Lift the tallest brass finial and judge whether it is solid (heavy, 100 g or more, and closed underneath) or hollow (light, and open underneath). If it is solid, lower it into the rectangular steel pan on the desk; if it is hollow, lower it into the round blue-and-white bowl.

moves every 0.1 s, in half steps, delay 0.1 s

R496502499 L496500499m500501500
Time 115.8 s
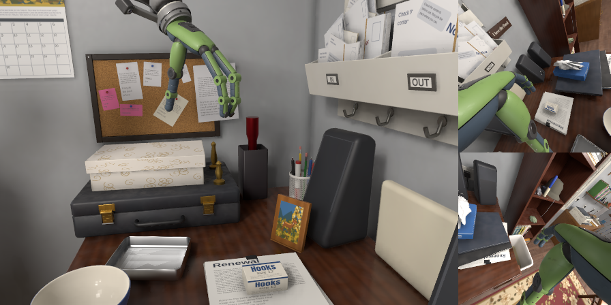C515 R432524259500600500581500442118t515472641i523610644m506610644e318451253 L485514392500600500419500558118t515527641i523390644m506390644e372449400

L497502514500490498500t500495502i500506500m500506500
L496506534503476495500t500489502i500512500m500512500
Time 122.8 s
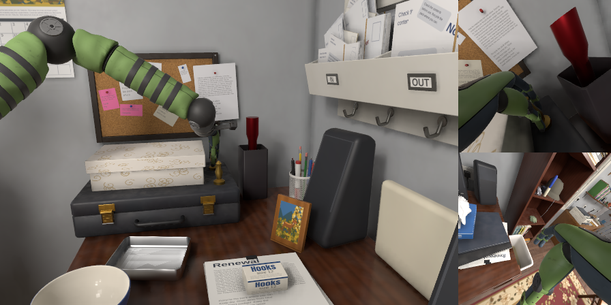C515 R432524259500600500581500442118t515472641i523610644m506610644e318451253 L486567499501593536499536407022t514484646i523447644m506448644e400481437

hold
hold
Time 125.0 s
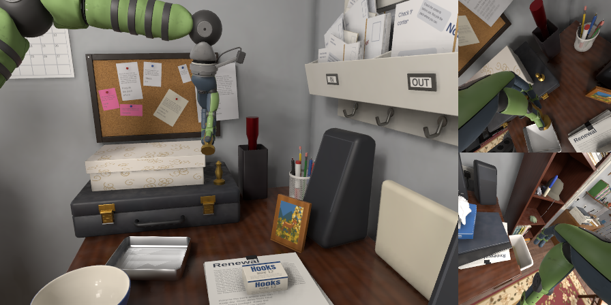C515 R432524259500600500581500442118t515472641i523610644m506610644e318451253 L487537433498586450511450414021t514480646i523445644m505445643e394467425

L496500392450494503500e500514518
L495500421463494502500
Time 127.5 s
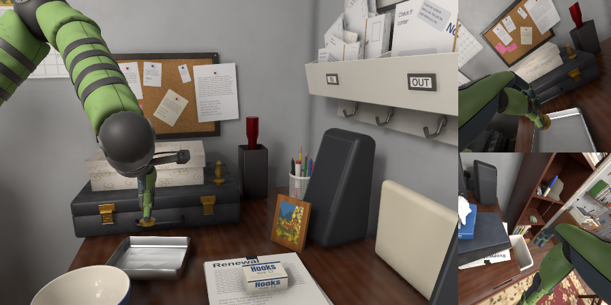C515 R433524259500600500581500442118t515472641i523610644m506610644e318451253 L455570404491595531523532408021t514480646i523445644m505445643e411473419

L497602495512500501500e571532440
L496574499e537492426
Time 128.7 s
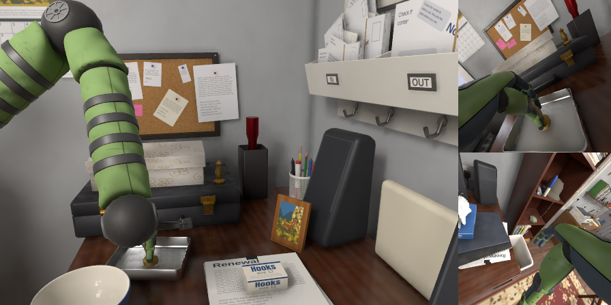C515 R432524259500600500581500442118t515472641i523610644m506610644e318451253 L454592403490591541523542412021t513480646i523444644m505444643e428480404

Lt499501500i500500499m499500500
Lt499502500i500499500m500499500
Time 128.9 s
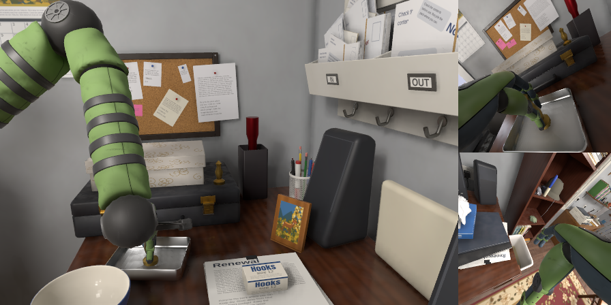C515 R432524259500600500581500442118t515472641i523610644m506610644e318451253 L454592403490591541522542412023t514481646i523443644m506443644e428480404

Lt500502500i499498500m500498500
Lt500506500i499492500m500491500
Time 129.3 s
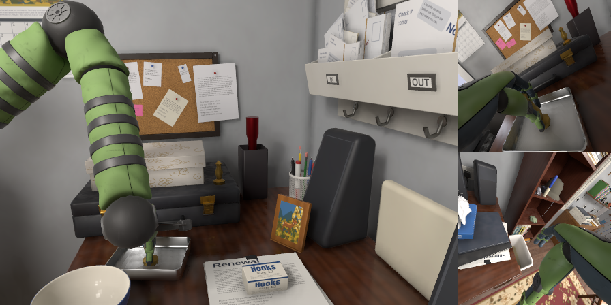C515 R433524259500600500581500442118t515472641i523610644m506610644e318451253 L454592403490591540522542412027t513483646i523441644m505441644e428481404

Lt501502500
L498492500t501497500i500499500
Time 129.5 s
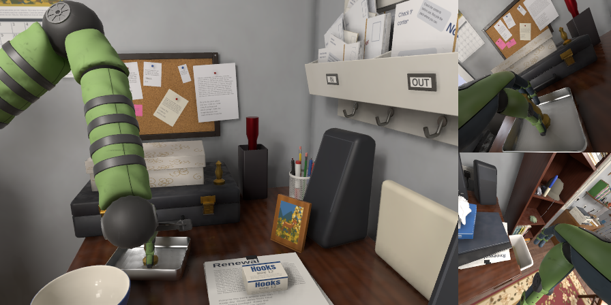C515 R432524259500600500581500442118t515472641i523610644m506610644e318451253 L454592403490591540522542412045t514491646i523431644m505431644e428481404

L498460500
L498424500
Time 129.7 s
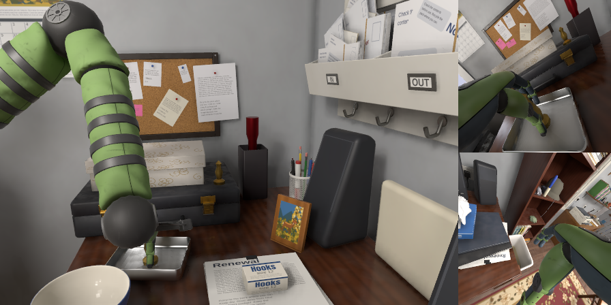C515 R433524259500600500581500442118t515472641i523610644m506610644e318451253 L454592403490591540522542412045t514490646i523430644m506431644e428480404

L498396498
L497386493
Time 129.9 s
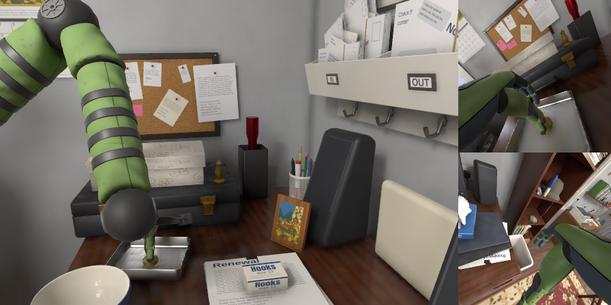C515 R433524259500600500581500442118t515472641i523610644m506610644e318451253 L454588403490591540522542412043t515488646i523430644m506431644e425477403

L501388480
L506394463
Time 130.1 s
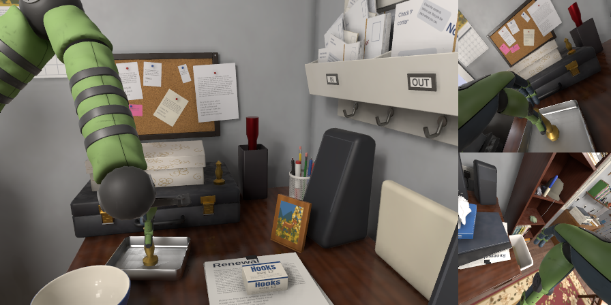C515 R432524259500600500581500442118t515472641i523610644m506610644e318451253 L454578403490591540522542412043t515488646i523430644m506431644e419471402

L513402443e463468481
L515416436
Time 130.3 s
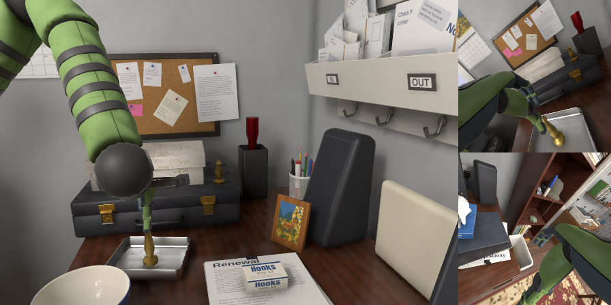C515 R432524259500600500581500442118t515472641i523610644m506610644e318451253 L455570401490591540522541412043t515488646i523430644m506431644e414466400

L510444449
L504470472
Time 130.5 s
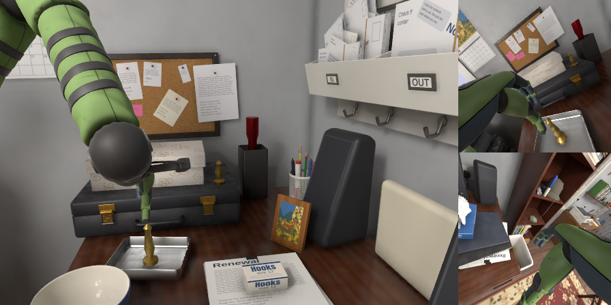C515 R432524259500600500581500442118t515472641i523610644m506610644e318451253 L456564397490591540522541412043t515488646i523430644m506431644e412464399

hold
hold
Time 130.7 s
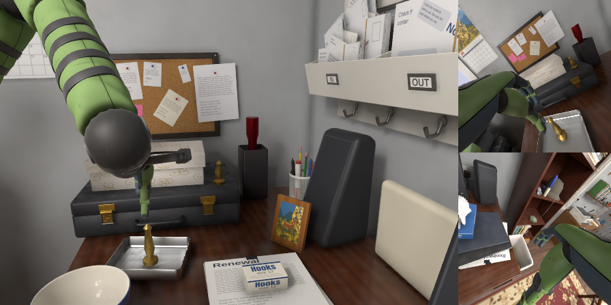C515 R433524259500600500581500442118t515472641i523610644m506610644e318451253 L457559393490591540522542412043t515488646i523430644m506431644e412464398

hold
hold
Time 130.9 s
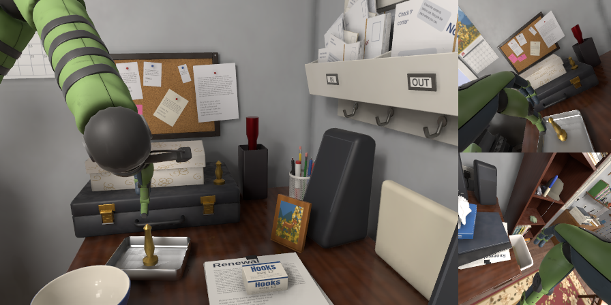C515 R433524259500600500581500442118t515472641i523610644m506610644e318451253 L457558393490591540522542412043t515488646i523430644m506431644e412464398

hold
hold
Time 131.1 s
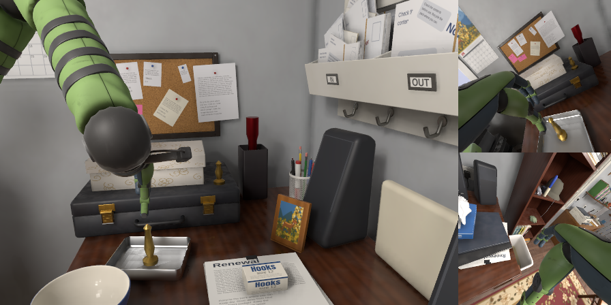C515 R433524259500600500581500442118t515472641i523610644m506610644e318451253 L457558393490591540522542412043t515488646i523430644m506431644e412464398

L498502500
hold
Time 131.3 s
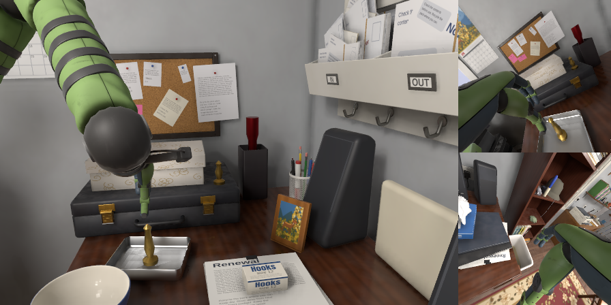C515 R432524259500600500581500442118t515472641i523610644m506610644e318451253 L457558393490591540522542412043t515488646i523430644m506431644e412464398

hold
hold
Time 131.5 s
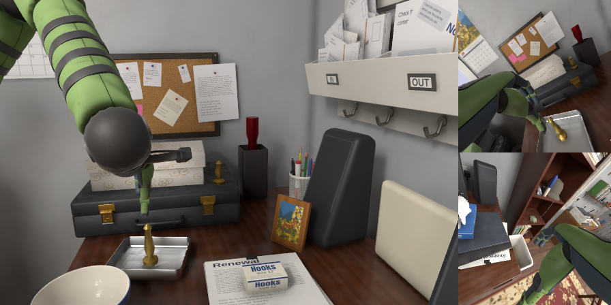C515 R432524259500600500581500442118t515472641i523610644m506610644e318451253 L457558393490591540522542412043t515488646i523430644m506431644e412464398

done
